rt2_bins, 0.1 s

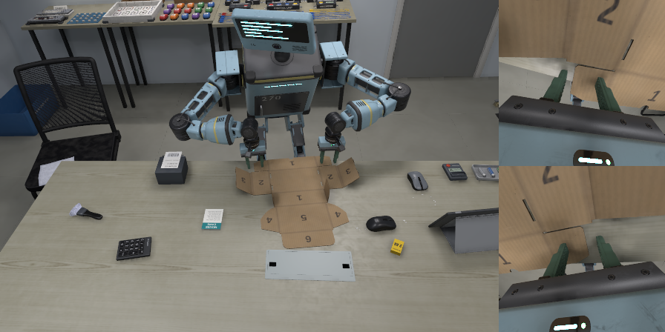R 403 -161 14, 0 7 -100, -1 -100 -7, 50. L 418 172 14, 0 -7 -100, -2 -100 7, 51. Base. Camera 1717 -209 1169, -75 1 -66, 7 100 -6

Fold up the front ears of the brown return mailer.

0 128 134 129 129 128 127 138 128 125 129 128 128 128 138 128 128 128
